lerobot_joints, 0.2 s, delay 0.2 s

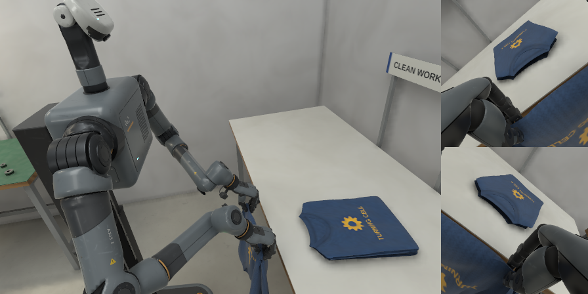R joints 5 37 -53 107 -6 -56 61, 464 -116 888, 0 2 -100, 100 10 0, 2, tips 19 34 124, 24 53 126, 6 52 124, -13 47 121. L joints 7 32 -59 105 -14 -67 76, 447 84 889, 1 0 -100, -100 -8 -1, 5, tips 13 -32 124, 24 -52 126, 6 -54 125, -13 -50 122. Torso joints 840. Base. Camera 381 -706 1655, -2 86 -51, 99 -4 -11
{"right_j1.pos": 4.6, "right_j2.pos": 37.4, "right_j3.pos": -52.7, "right_j4.pos": 106.7, "right_j5.pos": -6.1, "right_j6.pos": -56.4, "right_j7.pos": 61.2, "right_grip.pos": 2, "right_thumb_x.pos": 18.5, "right_thumb_y.pos": 34.2, "right_thumb_z.pos": 124.0, "right_index_x.pos": 24.0, "right_index_y.pos": 53.4, "right_index_z.pos": 125.8, "right_middle_x.pos": 5.6, "right_middle_y.pos": 52.4, "right_middle_z.pos": 124.5, "right_ring_x.pos": -12.6, "right_ring_y.pos": 47.5, "right_ring_z.pos": 121.2, "left_j1.pos": 6.8, "left_j2.pos": 32.5, "left_j3.pos": -59.1, "left_j4.pos": 105.4, "left_j5.pos": -14.4, "left_j6.pos": -67.3, "left_j7.pos": 75.7, "left_grip.pos": 5, "left_thumb_x.pos": 12.8, "left_thumb_y.pos": -32.3, "left_thumb_z.pos": 124.0, "left_index_x.pos": 23.9, "left_index_y.pos": -52.4, "left_index_z.pos": 125.5, "left_middle_x.pos": 5.6, "left_middle_y.pos": -54.3, "left_middle_z.pos": 125.4, "left_ring_x.pos": -12.8, "left_ring_y.pos": -49.8, "left_ring_z.pos": 122.0, "t1.pos": 840.4, "forward.pos": 0.0, "left.pos": 0.0, "turn_left.pos": 0.0}

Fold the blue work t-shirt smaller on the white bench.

{"right_j1.pos": 7.6, "right_j2.pos": 33.7, "right_j3.pos": -53.2, "right_j4.pos": 97.4, "right_j5.pos": -6.0, "right_j6.pos": -51.7, "right_j7.pos": 61.3, "right_grip.pos": 0, "right_thumb_x.pos": 19.4, "right_thumb_y.pos": 55.0, "right_thumb_z.pos": 116.4, "right_index_x.pos": 23.0, "right_index_y.pos": 40.2, "right_index_z.pos": 119.7, "right_middle_x.pos": 5.6, "right_middle_y.pos": 46.5, "right_middle_z.pos": 121.6, "right_ring_x.pos": -12.1, "right_ring_y.pos": 47.1, "right_ring_z.pos": 121.0, "left_j1.pos": 9.3, "left_j2.pos": 29.9, "left_j3.pos": -59.0, "left_j4.pos": 96.5, "left_j5.pos": -13.9, "left_j6.pos": -61.9, "left_j7.pos": 76.7, "left_grip.pos": 0, "left_thumb_x.pos": 19.4, "left_thumb_y.pos": -54.6, "left_thumb_z.pos": 116.4, "left_index_x.pos": 23.0, "left_index_y.pos": -40.3, "left_index_z.pos": 120.3, "left_middle_x.pos": 5.6, "left_middle_y.pos": -46.7, "left_middle_z.pos": 121.7, "left_ring_x.pos": -12.2, "left_ring_y.pos": -48.1, "left_ring_z.pos": 120.4, "t1.pos": 840.3, "forward.pos": 0.0, "left.pos": 0.0, "turn_left.pos": 0.0}
